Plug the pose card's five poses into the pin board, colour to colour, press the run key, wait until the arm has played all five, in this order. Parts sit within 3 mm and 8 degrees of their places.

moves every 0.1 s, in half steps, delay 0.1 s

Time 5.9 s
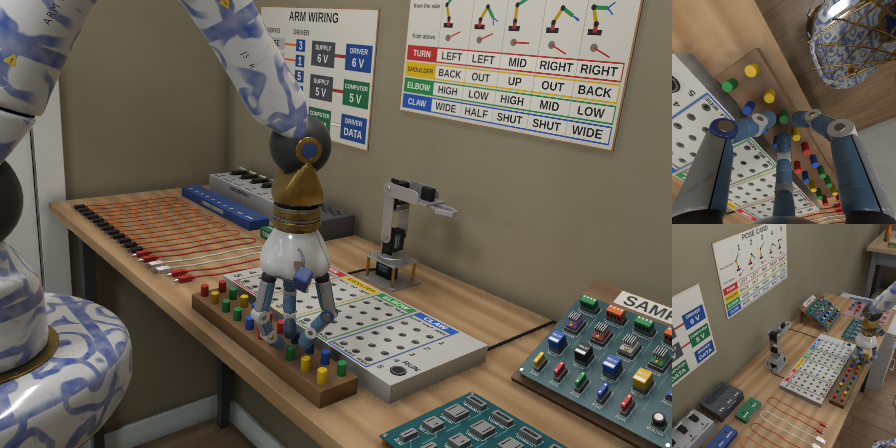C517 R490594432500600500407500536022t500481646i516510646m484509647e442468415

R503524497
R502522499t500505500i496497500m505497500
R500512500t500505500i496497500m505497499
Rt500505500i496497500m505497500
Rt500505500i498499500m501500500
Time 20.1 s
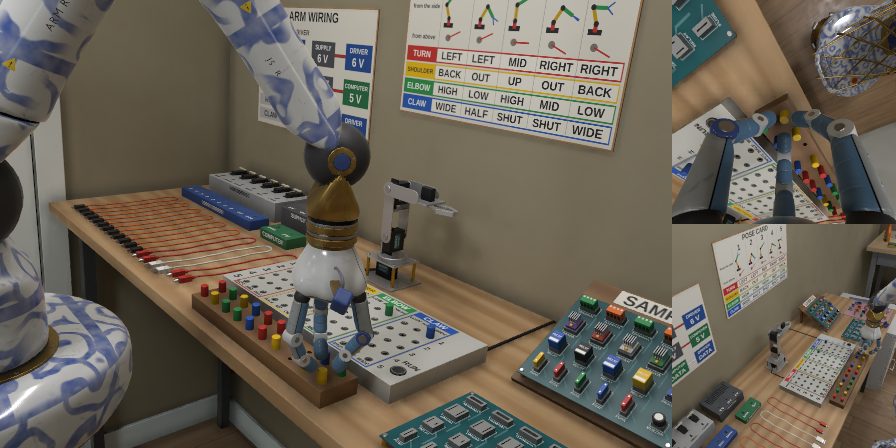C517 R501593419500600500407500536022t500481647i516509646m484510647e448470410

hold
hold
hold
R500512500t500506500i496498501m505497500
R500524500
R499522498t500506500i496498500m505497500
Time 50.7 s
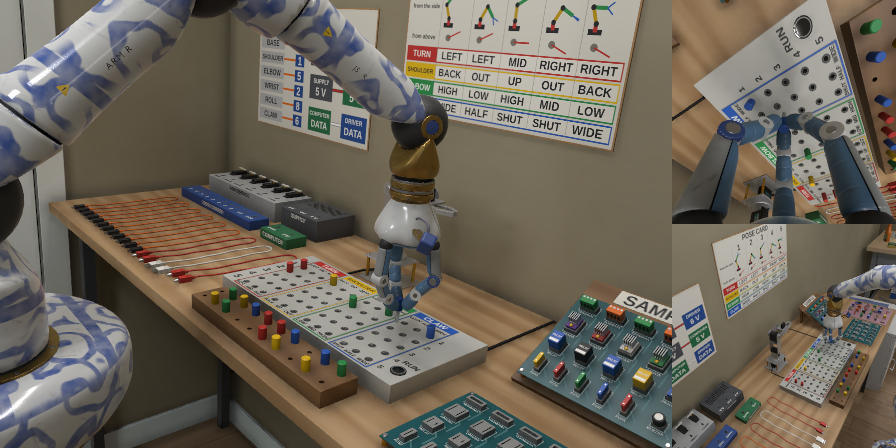C517 R530591452499600500407499537007t500488645i510506646m490505646e463487428

R506510500
Rt500507497i489494494m510495495
R498500501
Rm510494494
hold
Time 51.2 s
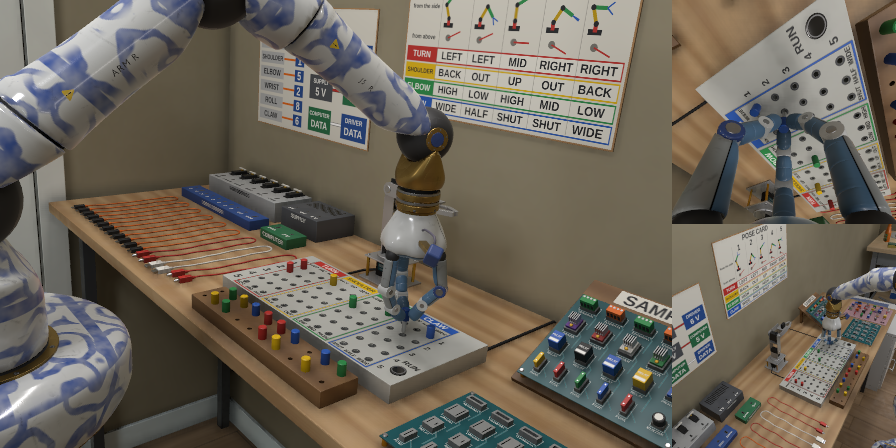C517 R530591452500600500407500537008t500488646i510506646m490506646e464488428

hold
R500502500
R500506500
R500510500
R500512500
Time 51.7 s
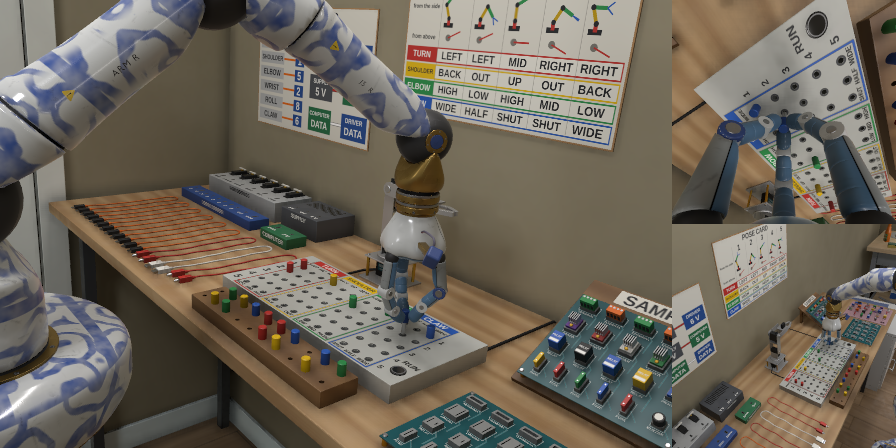C517 R530593452500600500407500537008t500488646i510506646m490505646e464488428

R500512500
R497510499
R497510499
R500512500
R500512500
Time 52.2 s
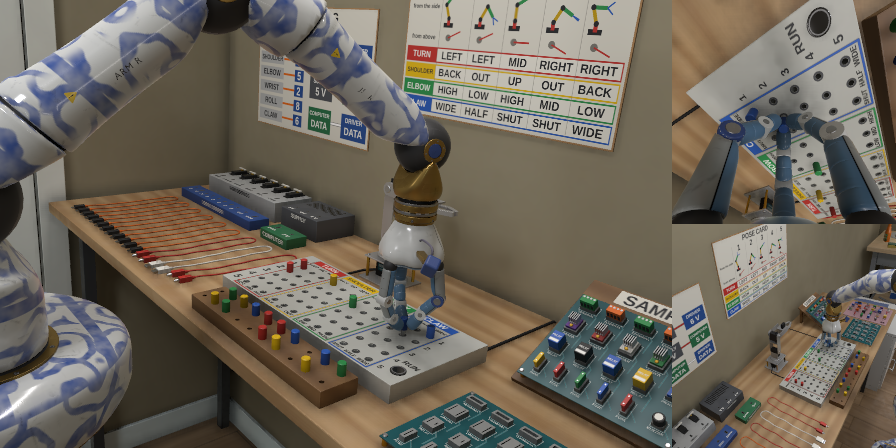C517 R530596452500600500407500537008t500488646i510506646m490505646e465489429

R500512500
R500510500
hold
hold
R500500500t500506497i491496496m508496496
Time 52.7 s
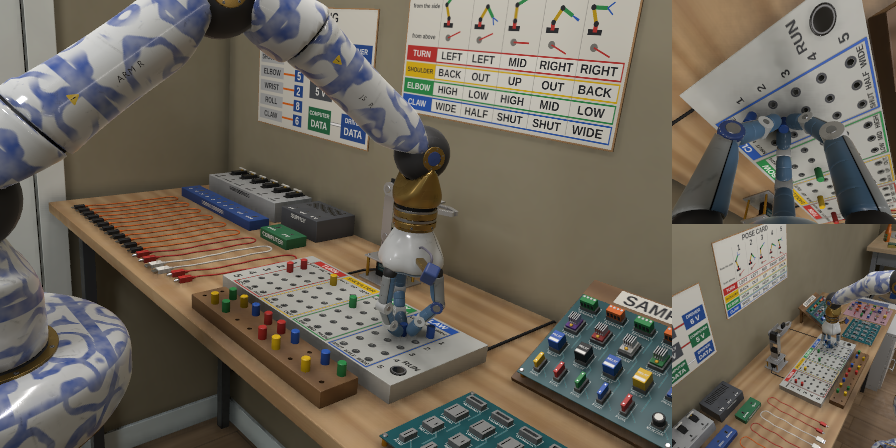C517 R530597452500600500407500537007t500488646i510506646m490505646e466490429

Rt500502499i497499499m502499499
R500498500t500499500i501500500m499500500
Rt500498500i501500500m499500500
Rt500498500i502501500m499501500
R500496500t500498500m498501500
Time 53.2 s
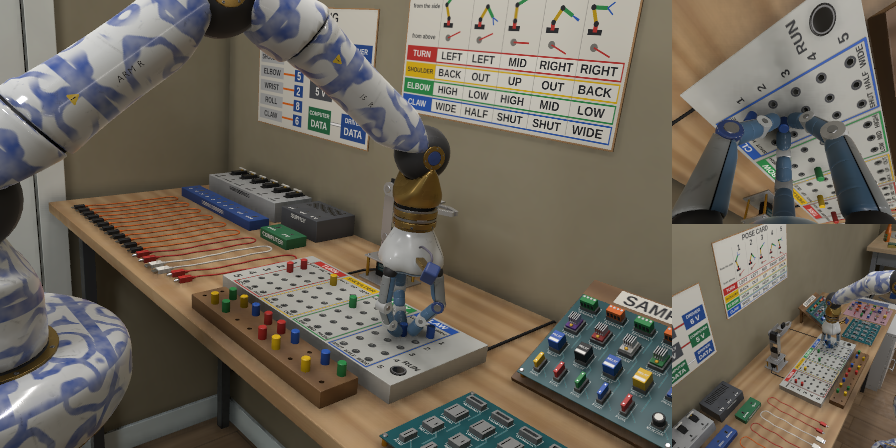C517 R530597452500600500407500537012t500486646i512506647m488506646e466490429

R500486500t500496500i503502500m496502500
R497476497t500497500i504502500
R487468488m497502500
R472466477t500499500
R446474457
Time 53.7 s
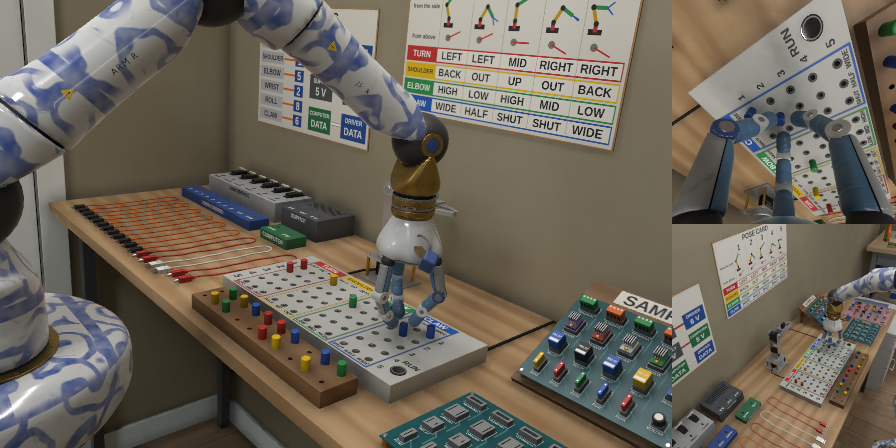C517 R527591450500600500407500537020t500482646i516509647m484509646e462485427

R427490440e450446472
R415498432t500499500
R415500432
R415502430i500501499
R418508433
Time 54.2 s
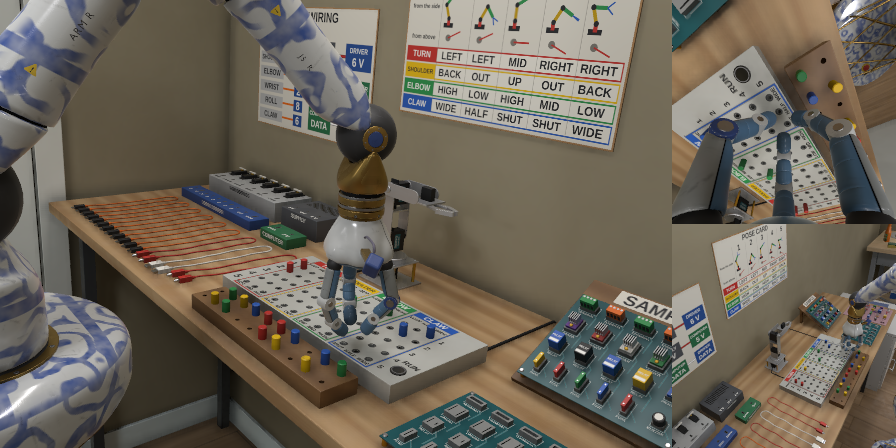C517 R504590432501600501407501536021t500481646i516509647m484509646e449471417

R435516448i500501500
R456520466
R479516485
hold
R500500500
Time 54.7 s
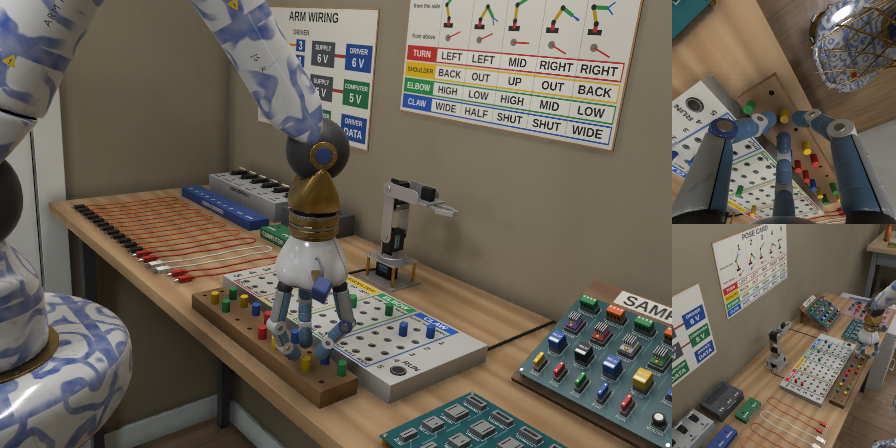C517 R496594426500600500407500536022t500481646i516510647m484509646e445469414

hold
R500502500t500502501i497498500m502499501
R499512498t500504501i495497500m504498501
R501524497t500504500m504498500
R502522499t500506500i495497500m505497500
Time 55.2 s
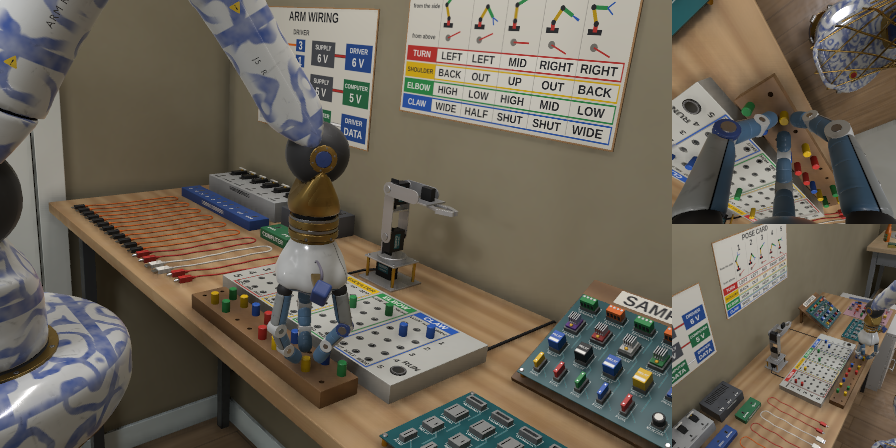C517 R496597425500600500407500536014t500485647i512507647m487507647e447470414

R500512500t500506500i495497500m505497500
Rt500505500i495497500m505497500
Rt500502499i496497498m504498498
Rt500507495i490494493m510494493
R500500500t500512493i484491489m516491489
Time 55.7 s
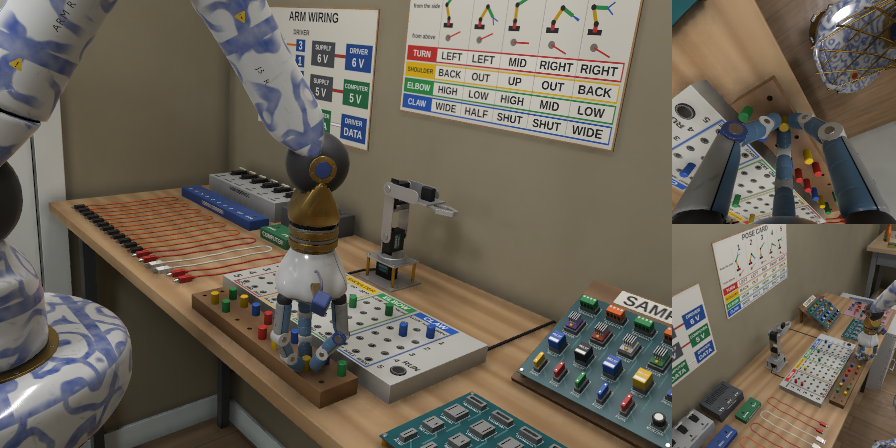C517 R496598425500600500407500536008t500488647i510506647m490505647e448470415

R502488499t500511494i485492491m514492491
R502472499t500509495i488493493m511494493
R500452500
R500442504t500509496
R503452525m512494493
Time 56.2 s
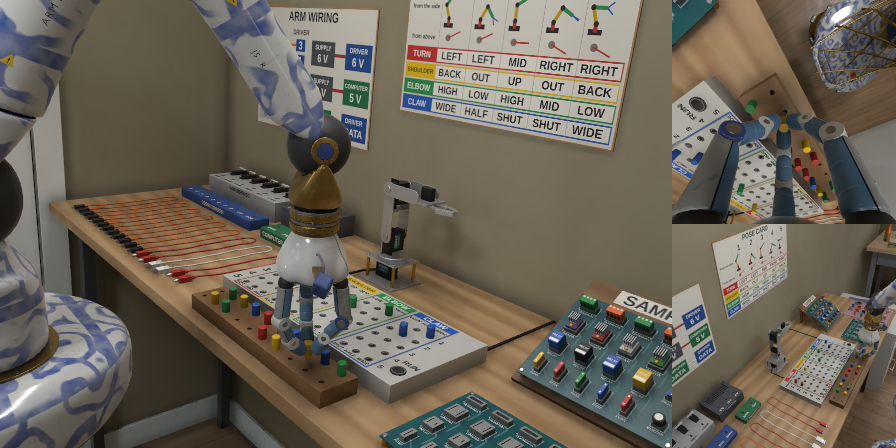C517 R496587426500600500407500536007t500488646i510506647m490505646e442467412

R509470550t500510495i486492491m514493492
R516486580t500509495i488493492m512494493
R519496598t500509496i488493493m511494494e515520548
R521500608t500509495m512493493
R522500610t500510495i486492492m513492492
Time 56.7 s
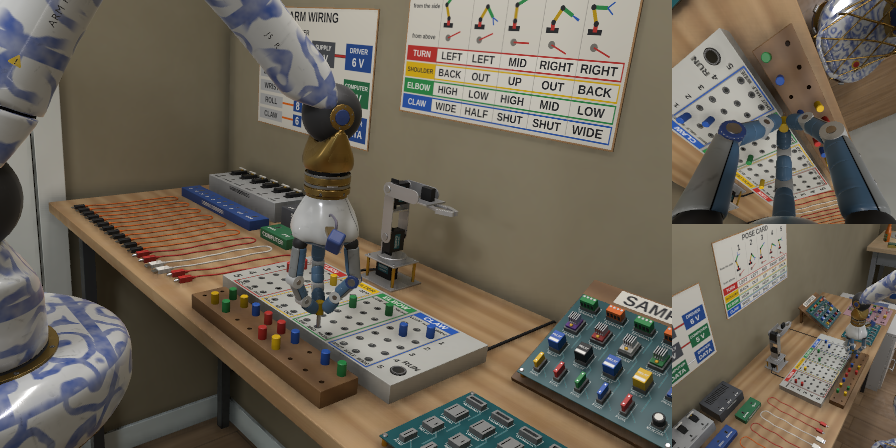C517 R500585446500600499407500536007t500488646i510506646m490506646e443470421

R522500610t500509495i488493492m512493493
R519500609t500510495i486492491m513492492
R519504609t500512494i484491490m515492491
R519510602m516491490
R515528576
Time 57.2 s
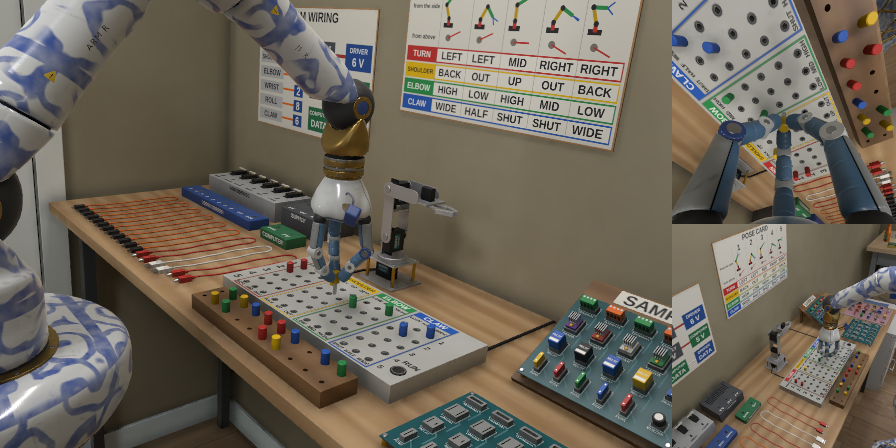C517 R506586474500600499407500537007t500488646i510506646m490506646e450480435

R509540546
R505530519
hold
Rt500508496i489493494m511494494
hold
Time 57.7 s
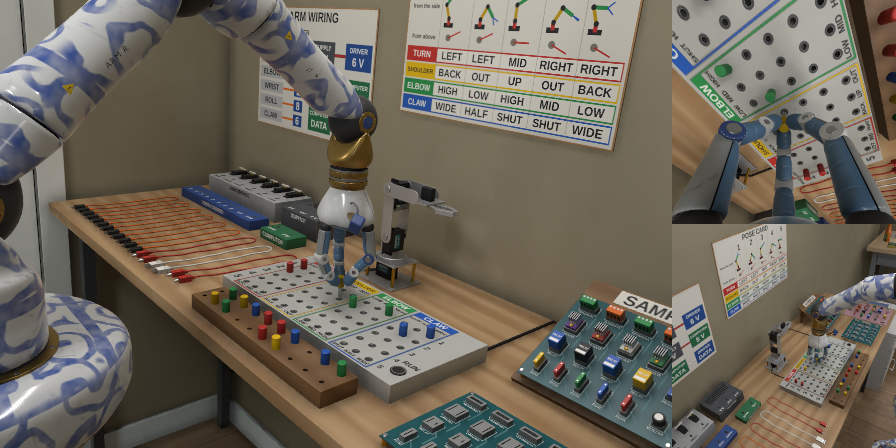C517 R507591480500600500407500537007t500488646i510506646m490506646e452485439

R500500500
Ri488493493
R498502501
R498508501
R500510500
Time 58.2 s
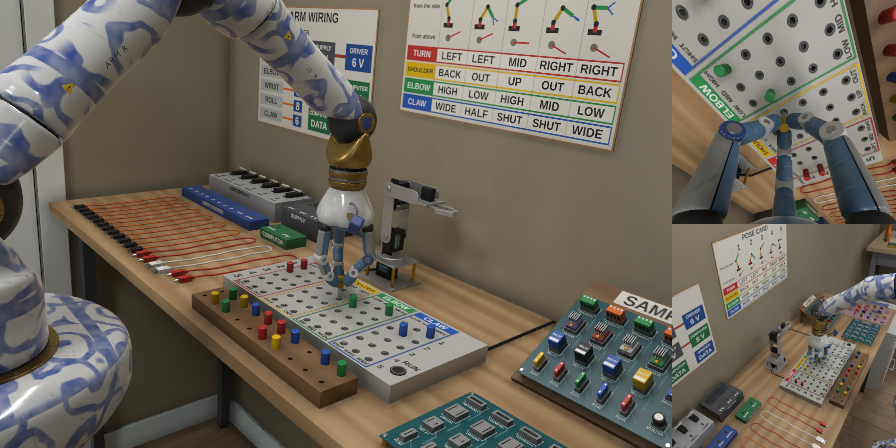C517 R507592481500600500407500537007t500488646i511505647m491506646e453485440

R500512500
R500512500
R500512500i487494493m510492494
R500510500
R500510500
